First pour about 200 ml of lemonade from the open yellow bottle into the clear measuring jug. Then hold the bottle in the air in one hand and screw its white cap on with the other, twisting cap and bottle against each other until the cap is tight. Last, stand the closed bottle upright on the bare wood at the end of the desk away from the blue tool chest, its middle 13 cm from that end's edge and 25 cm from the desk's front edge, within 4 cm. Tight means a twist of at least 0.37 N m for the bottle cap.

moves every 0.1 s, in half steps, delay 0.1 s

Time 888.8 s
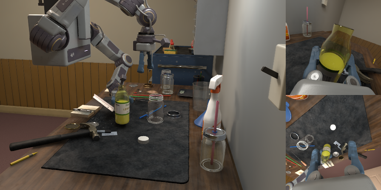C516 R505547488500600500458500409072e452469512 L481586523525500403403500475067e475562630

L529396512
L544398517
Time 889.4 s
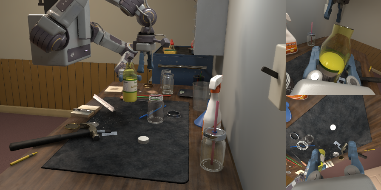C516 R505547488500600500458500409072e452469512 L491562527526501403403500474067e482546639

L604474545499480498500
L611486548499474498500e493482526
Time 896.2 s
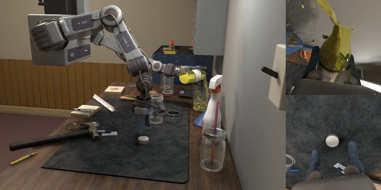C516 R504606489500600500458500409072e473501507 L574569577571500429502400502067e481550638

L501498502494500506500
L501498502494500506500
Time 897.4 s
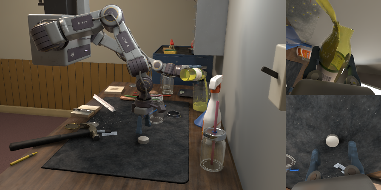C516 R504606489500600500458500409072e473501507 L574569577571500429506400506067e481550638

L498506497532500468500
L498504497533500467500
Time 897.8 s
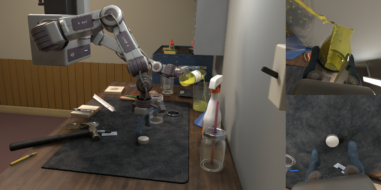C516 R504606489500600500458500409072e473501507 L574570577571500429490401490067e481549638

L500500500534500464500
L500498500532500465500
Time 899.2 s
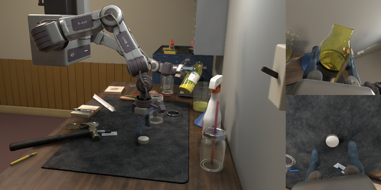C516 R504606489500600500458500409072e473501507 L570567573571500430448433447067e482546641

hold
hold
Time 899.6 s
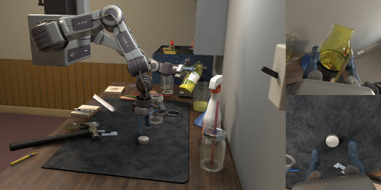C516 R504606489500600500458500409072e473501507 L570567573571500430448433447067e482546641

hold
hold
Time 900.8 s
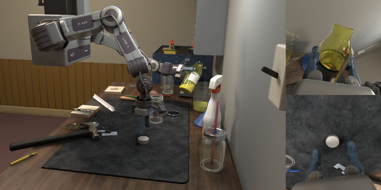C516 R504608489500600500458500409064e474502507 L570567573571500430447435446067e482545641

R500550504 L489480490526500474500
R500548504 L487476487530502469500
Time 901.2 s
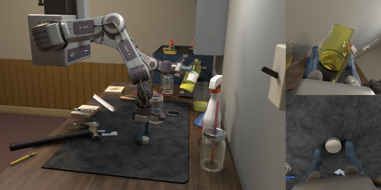C516 R504616490500600500458500409058e475510506 L568563571571500430437454437067e482542643

R502510499500500500460 L470478472527506468500
R500504500500500500460 L456482461525510472500
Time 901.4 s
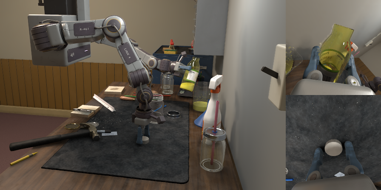C516 R504618490500600500458500409054e475511506 L566561570571500430434464434067e482541644

R500500500500500500460 L437486445520516475500
R500500500500500500490 L420490434518522479500
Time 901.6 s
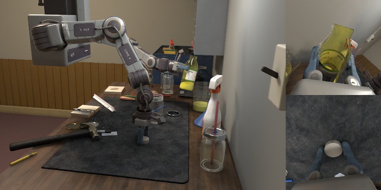C516 R504618490500600500458500409042e475511505 L563560567569500428430475433067e482539644

R500500500500500500490 L410492425514526481500
R500500500500500500490 L404494419513528483500
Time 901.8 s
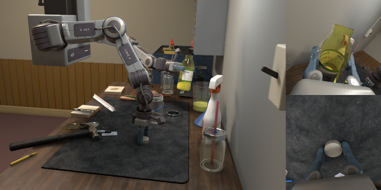C516 R504618490500600500458500409041e475511505 L555559560564500423424486437067e482538645

R500492500 L400496417509530485500
R500480500 L401496418508534486500
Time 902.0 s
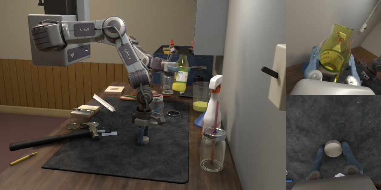C516 R504618490500600500458500409041e475511505 L549558555559500419420491441067e483538645

R500458500 L402498420505538490500e508502483
R501436502500498500500 L405498421505542492500e510502479
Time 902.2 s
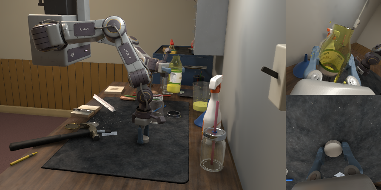C516 R504617490500600500458500409041e475510506 L540558547551499414414496449067e483538644

R502414506500496500500 L404500424502546496500
R501396509500494500500 L406500427502548499500
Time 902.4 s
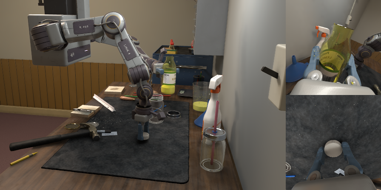C516 R504612490500600500458500409041e475506507 L532558540541499409409499459067e484538642

R501382513500492500500e465404513 L407500429500550500500
R500374519501488502500e455398507 L410500429500548500500
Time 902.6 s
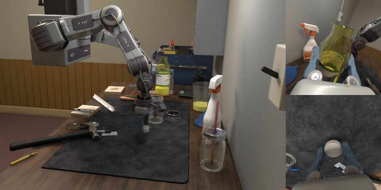C516 R504604491501600500460500409041e473499509 L524558534528500404404500472067e486538639

R501370523501486502500e449402509 L419498436500546500500
R502368525501486502500e443412515 L427500445501540502500
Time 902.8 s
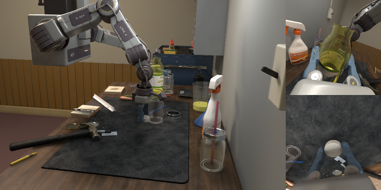C516 R504593492501600499462500407041e469490510 L516558528514499401401500486067e487538636

R502368525501486502500e437416509 L444500460501530502500
R500366526501486502500e434422504 L461500473500520500500
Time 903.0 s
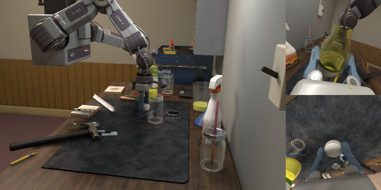C516 R504579495501600500467500406041e461479512 L508558521499500400400500501067e489538630

R499366524501486502500 L480498484500512500500
R500368526501486502500
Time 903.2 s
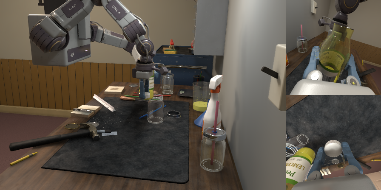C516 R504570496501600500470500405041e458475512 L506558520494500400400500506067e489538629

R502374532501488502500
R503382538501490502500 L500500500
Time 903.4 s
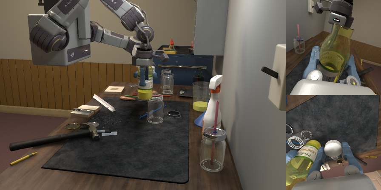C516 R504559498501600500474500403041e453470513 L505558519492500400400500508067e490537628

R503396553501492502500
R503412564501494502500
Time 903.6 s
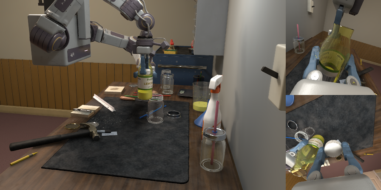C516 R504548501501600500477500403041e448466513 L505558519491500400400500509067e490537628

R504434573
R503456576
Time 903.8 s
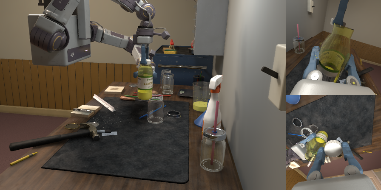C516 R504540506501600500479500402041e444464514 L505558519491500400400500509067e490537628

R505482571e494498506
R503502560e500502504
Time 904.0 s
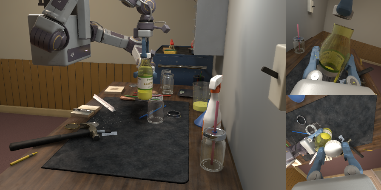C516 R505535514500600500479500402041e442463515 L505558519492500400400500508067e490537628

R502516544e506504501
R502520529e506504501
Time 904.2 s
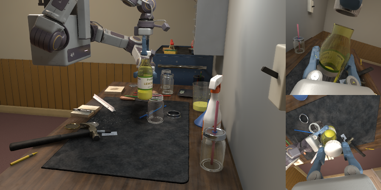C516 R505535519500600500480500402041e442463515 L505558519492500400400500508067e490537628

R501518516e506502498
R500514507e503502498
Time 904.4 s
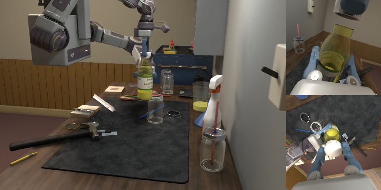C516 R505538522500600500480500402041e443464516 L505558519492500400400500508067e490537628

Re502500496
hold
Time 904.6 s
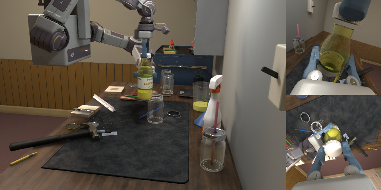C516 R505538522500600500479500402041e443464515 L505558519492500400400500508067e490537628

hold
hold
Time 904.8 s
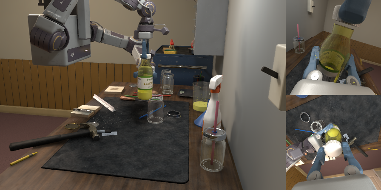C516 R505539522500600500480500402041e443464515 L505558519492500400400500508067e490537628

R500502496509500499500
R500504493518500498500
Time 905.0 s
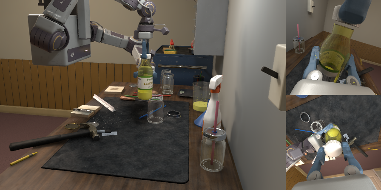C516 R505539522500600501480501402041e443463515 L505558519492500400400500508067e490537628

R500508493518500498500
R500510496513500499500
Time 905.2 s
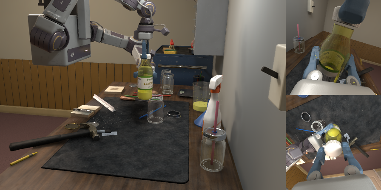C516 R505539522500600505480505402041e443463513 L505558519492500400400500508067e490537628

R500508500
R499504503
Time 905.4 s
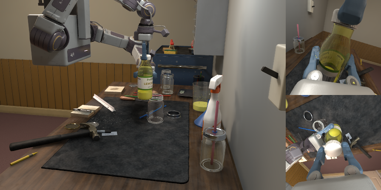C516 R505540521501600509480509403041e444463511 L505558519492500400400500508067e490537628

R502502506
R501502509
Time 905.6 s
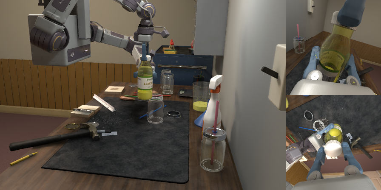C516 R505541522501599510480510403041e444463510 L505558519492500400400500508067e490537628

R500502507491500501500
R500504504484500501500 L500500500502500499500
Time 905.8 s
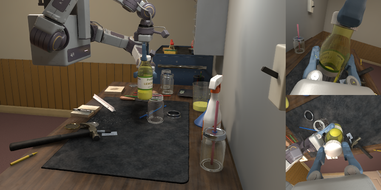C516 R505541522501599510480510403041e444463510 L505558519492500400400500508067e490538628

R500504500482500502500 L500500500
R501504497487500501500
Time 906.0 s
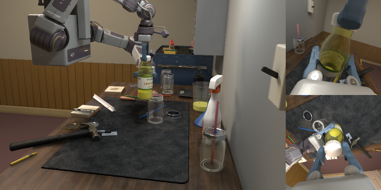C516 R505541523501600506480506402041e444464513 L505558519492499400400500508067e490538628

R500502496
hold
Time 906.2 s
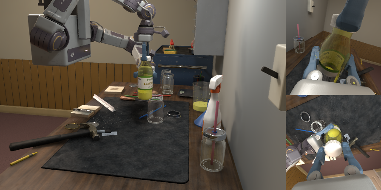C516 R505541523500600502480502402041e444464515 L505558519492500400400500508067e490537628

hold
hold
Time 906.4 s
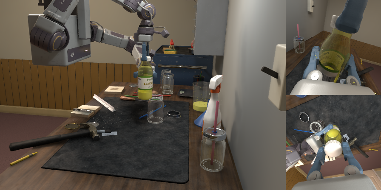C516 R505541522500600500480500402041e444464516 L505558519492500400400500508067e490537628

R500504500
R500508500
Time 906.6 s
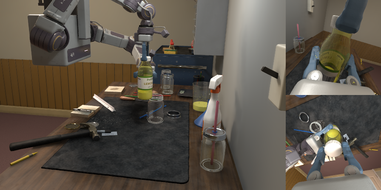C516 R505541522500600500480500402041e444464516 L505558519492500400400500508067e490537628

R500510500
R500508500500504500500
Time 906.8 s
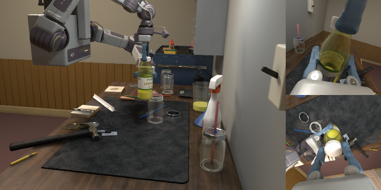C516 R505542522500600500480500402041e444464516 L505558519492500400400500508067e490537628

R501506497498524501500 L500500500500496500500
R501504497497550499500 L501498502500490500500
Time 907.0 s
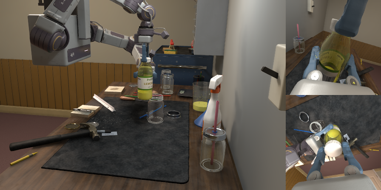C516 R505543522500600501479501402041e445464516 L505558519492500400400500508067e490537628

R502502499497584499500 L503498501500486500500
R501502497497612499500 L503496501500482500500
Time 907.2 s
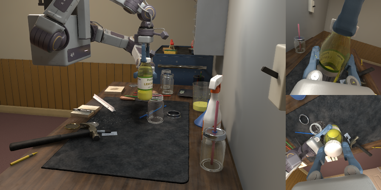C516 R505543522500600501463501407041e445464514 L505558519495500400400500505067e489538629

R502502499497628499500 L503496501500480500500
R499502498498634501500 L503498501500478500500
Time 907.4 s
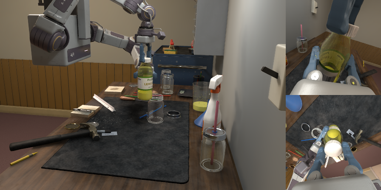C516 R505543522500600501434500425041e445464512 L505558518500500400400500500067e489538629

R499502498498634501500 L503498501500478500500
R499502498499634498500 L503498501500478500500
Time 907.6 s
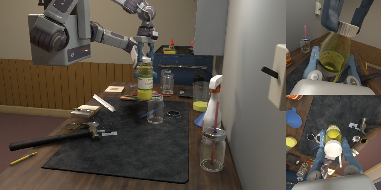C516 R505543522500600500410500456041e445464510 L505558518507500400400500493067e489539630

R500502500499634498500e508502469 L504498502500478500500
R500502500497634499500 L504498502500478500500
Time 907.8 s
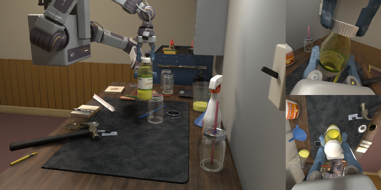C516 R505543522500600501401500485041e445464509 L505558518512500401401500488067e488540630

R502502499498634501500 L503498501500478500500
R501502497500636500500 L503498501501478502500
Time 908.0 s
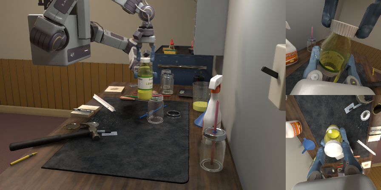C516 R505543522500600500406500534041e447464505 L506558519520500402402500480067e488541630

R501502497499636498500 L501500502501478502500
R499502498499634498500 L501500502500480500500
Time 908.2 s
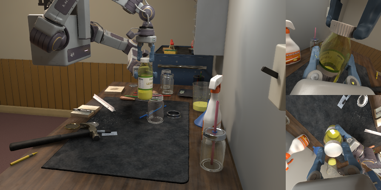C516 R505543522499600501420499560041e447465504 L506558519525500403403500475067e488542630

R499502498497634499500 L504500502500480500500
R502502499497634499500 L504500502501478502500
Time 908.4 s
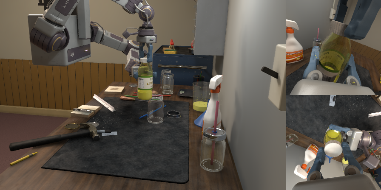C516 R505543522500600501459499591041e449466501 L506558519533499405405500467067e487544629

R502502499497634499500 L504500502501478502500
R501502497497634499500 L502500503501478502500
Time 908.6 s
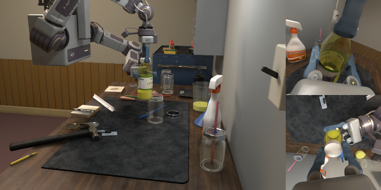C516 R505543522500600501488499599041e449466500 L506558519537499407407500463067e487545629

R499502498497634499500 L501500502501478502500
R501500497497632499500 L503500501503478501500
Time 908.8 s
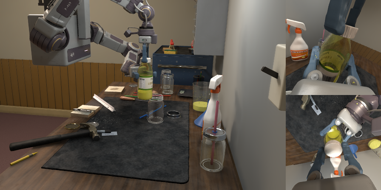C516 R505543522500600501527500596041e451467498 L507558519543499410410500457067e486547628

R499500498497622499500 L501500502500480500500
R499500498499606498500 L502500503502484499500
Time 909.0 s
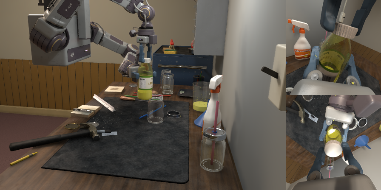C516 R505543522500600500562500578041e452468497 L507558519549500413413500451067e486549626

R499500498500584500500 L501500502500488500500
R501500497500564500500 L501500502501490502500
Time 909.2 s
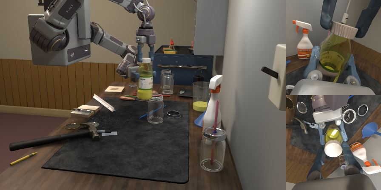C516 R505543522500600500585500553041e453470495 L507558519554499416416500446067e485550624

R502500499498538501500
R501500502500522500500 L503500501502492499490
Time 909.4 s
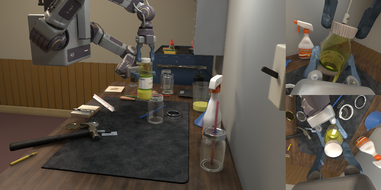C516 R505543522500600500594500535041e454470494 L507558519555500417417500445065e485551624

L504500500502494499490e494512494
R501500502500510500500 L506500498502492499490
